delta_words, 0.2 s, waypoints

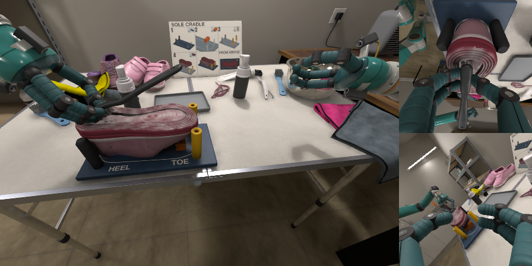R 204 111 336, -96 -4 28, 19 64 74, 37, tips 0 -28 130, 12 26 131, -12 26 131. L -196 160 250, 59 81 2, -8 3 100, 10, tips 0 15 145, 12 -12 146, -12 -13 146. Base. Head -6 41. Camera 294, 0 66 75, 100 0 0

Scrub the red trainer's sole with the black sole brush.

R right 0 open 1t500500500i500500500m500500500 L right 12 down 1 near 3 tipaway 0 close 10t500479490i500516494m500518491 B500500500
